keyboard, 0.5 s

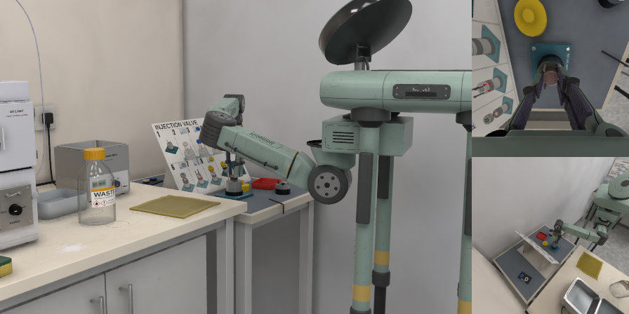R -8 383 1979, 0 100 0, 81 1 -59, 26. Base. Camera 477, 0 16 99, 100 0 0

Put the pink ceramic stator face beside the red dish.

> d3 r27 w2 x6
